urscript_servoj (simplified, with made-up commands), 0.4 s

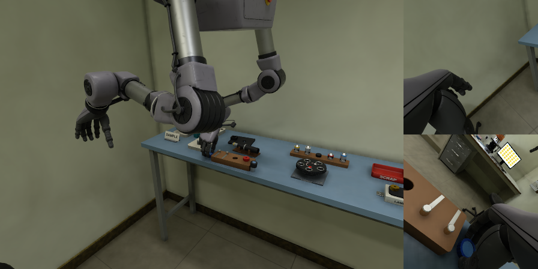R joints -20 4 88 45 -67 -108, 230 -195 17, 14 -1 -99, 1 100 0, 31, tips 15 23 124, 22 68 126, 5 68 126, -11 40 66, -27 38 60. L joints -28 17 130 13 -64 3, 331 301 256, 0 -1 -100, -99 14 -1, 96, tips 15 12 123, 26 -105 124, 5 -106 125, -16 -106 122, -40 -102 103. Torso joints 681. Base. Camera -377 717 561, 54 -76 -37, -82 -57 -4
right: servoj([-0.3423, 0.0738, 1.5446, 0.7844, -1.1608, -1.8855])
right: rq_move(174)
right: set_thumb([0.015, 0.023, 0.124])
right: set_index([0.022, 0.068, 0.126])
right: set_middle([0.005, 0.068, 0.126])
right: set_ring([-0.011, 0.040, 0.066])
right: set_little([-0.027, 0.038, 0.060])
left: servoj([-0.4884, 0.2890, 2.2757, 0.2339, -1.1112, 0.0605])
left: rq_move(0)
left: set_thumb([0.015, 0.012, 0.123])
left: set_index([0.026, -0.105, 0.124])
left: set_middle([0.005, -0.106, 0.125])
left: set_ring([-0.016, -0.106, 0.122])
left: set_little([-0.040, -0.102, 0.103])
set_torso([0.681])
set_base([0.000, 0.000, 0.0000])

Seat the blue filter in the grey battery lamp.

right: servoj([-0.3417, 0.0739, 1.5416, 0.7852, -1.1593, -1.8872])
right: rq_move(223)
right: set_thumb([0.019, 0.060, 0.110])
right: set_index([0.021, 0.050, 0.119])
right: set_middle([0.005, 0.051, 0.118])
right: set_ring([-0.011, 0.040, 0.061])
right: set_little([-0.027, 0.038, 0.056])
set_base([0.000, 0.000, 0.0003])
